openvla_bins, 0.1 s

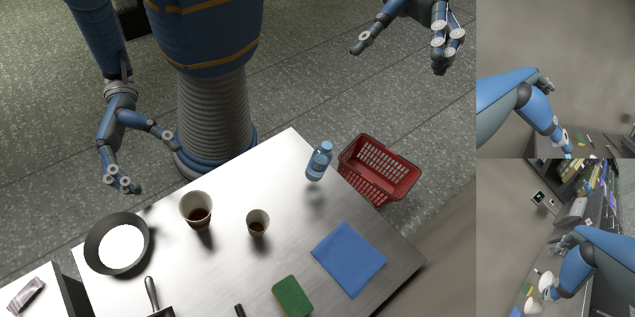R -218 15 726, 77 64 -6, -62 71 -34, 118, tips 27 3 198, 37 147 200, 7 147 200, -22 148 194. L 373 -255 672, -50 87 -6, -67 -34 66, 154, tips 26 17 196, 37 -167 198, 7 -168 200, -22 -169 194. Camera 797, 2 -56 -83

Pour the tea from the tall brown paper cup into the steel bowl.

137 139 138 121 130 139 196 128 128 128 128 128 128 128 128 128 128 128 128 128 128 128 128 128 128 255 128 128 128 128 128 128 128 128 128 128 128 128
